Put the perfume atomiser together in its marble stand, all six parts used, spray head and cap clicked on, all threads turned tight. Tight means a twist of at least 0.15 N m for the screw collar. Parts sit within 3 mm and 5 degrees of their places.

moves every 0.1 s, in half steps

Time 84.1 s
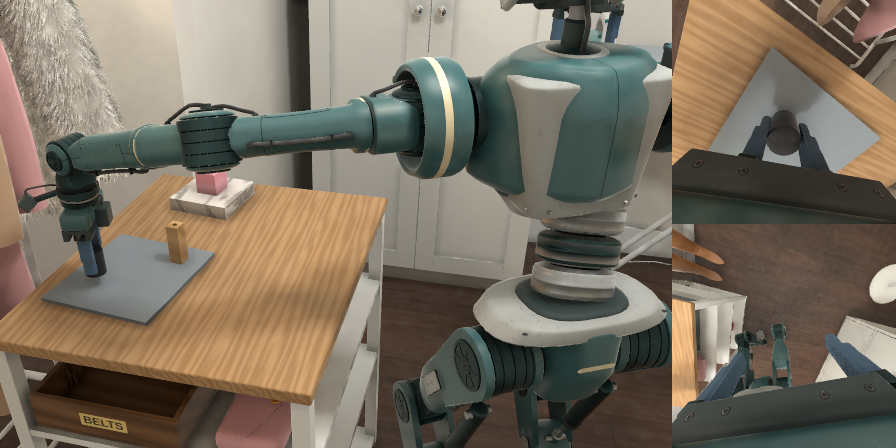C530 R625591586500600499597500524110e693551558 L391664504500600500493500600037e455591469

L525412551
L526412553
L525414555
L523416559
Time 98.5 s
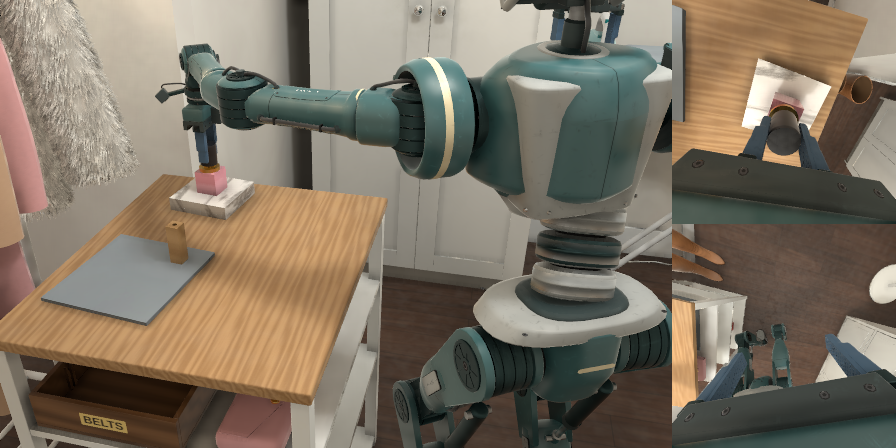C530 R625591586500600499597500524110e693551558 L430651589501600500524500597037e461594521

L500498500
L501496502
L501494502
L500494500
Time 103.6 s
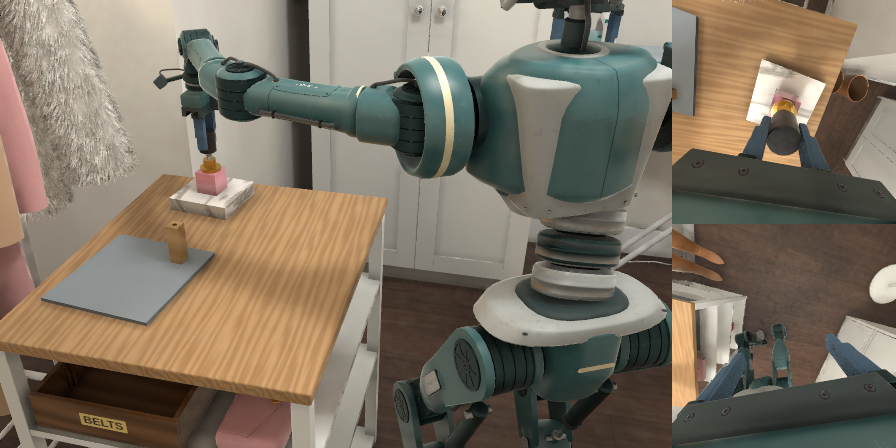C530 R625591586500600499597500524110e693551558 L430644589500600500524500597037e461590520

L500520500
L500516500500504500500
L501512502500510500500
L501508502500522500500
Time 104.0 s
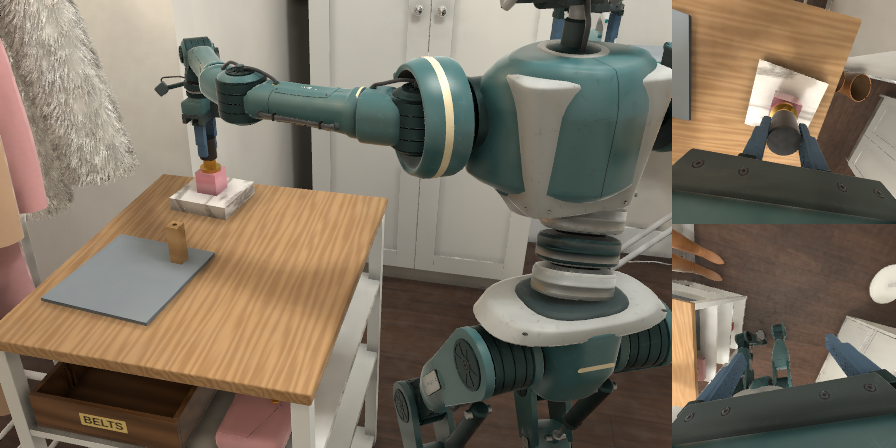C530 R625591586500600499597500524110e693550558 L430648589501600500528500596037e461592520

L500506500500532500500
L500506500500538500500
L500508500500536500500
L499508498500524500500
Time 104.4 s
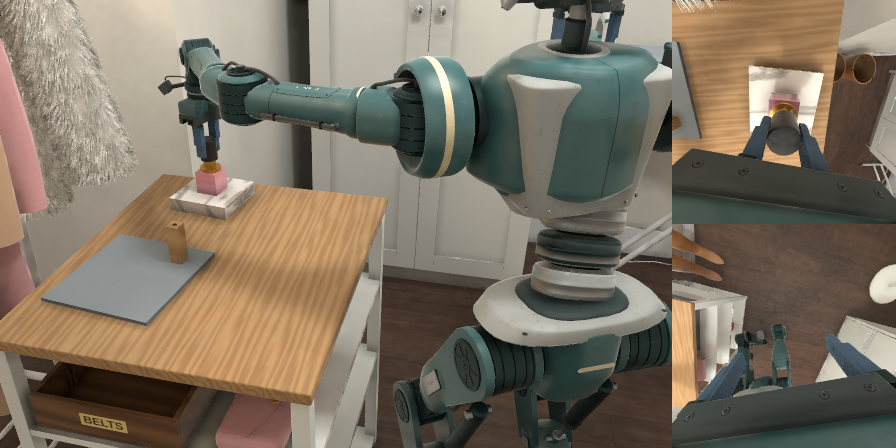C530 R625591585500600499597500524110e693550558 L430648589501600500550500587037e461592521

hold
hold
L497500499
L497492499
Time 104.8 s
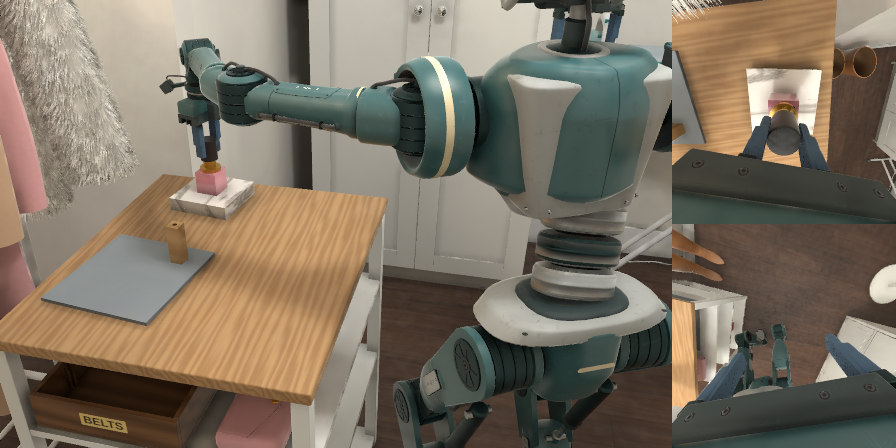C530 R625591586500600499597500524110e693551558 L430648589501600500554500584037e461592520

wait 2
L500498500
L500498500
hold
L501500502
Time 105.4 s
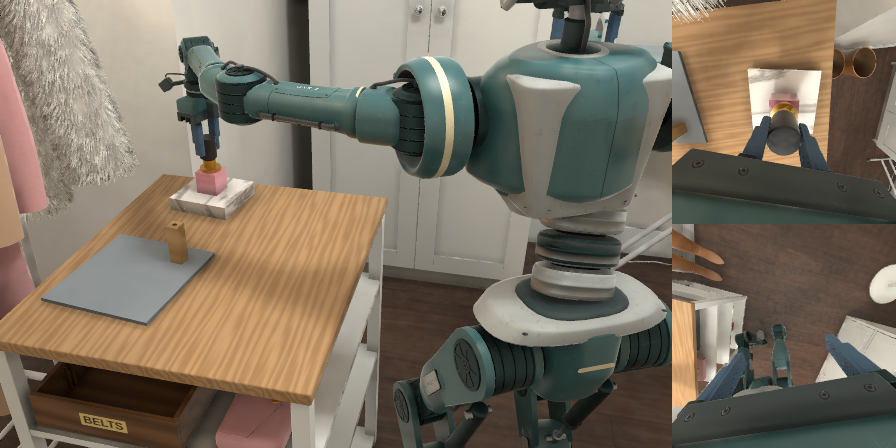C530 R625591586500600499597500524110e693551558 L430647588501600500554500584037e461591520

L501502502
L500504500500504500500
L500504500500510500500
L500504500500522500500
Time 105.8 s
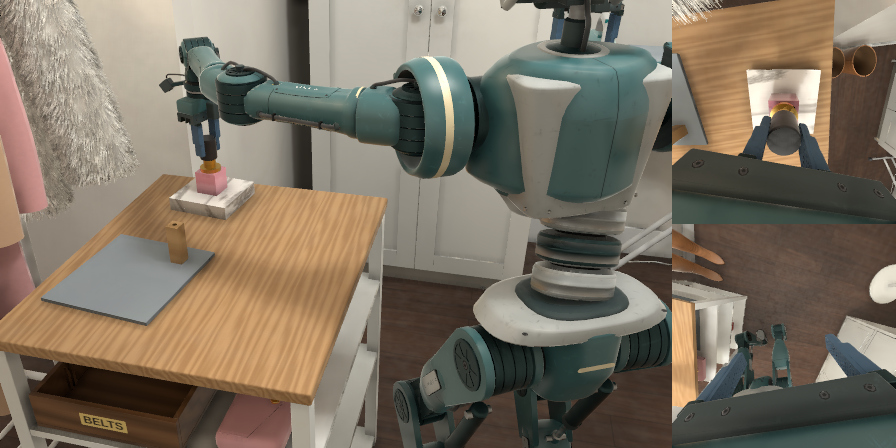C530 R625591586500600499597500524110e693550558 L430648589501600500556500583037e461592520

L502506499500532500500
L502508499500538500500
L500508500500536500500
L498508501500524500500
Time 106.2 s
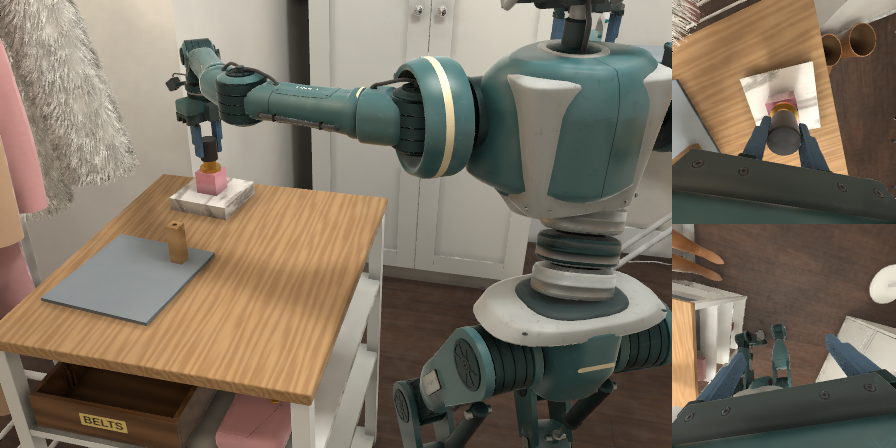C530 R625591585500600499597500524110e693550558 L430648588501600500575500566037e461592520

hold
hold
L500502500
hold
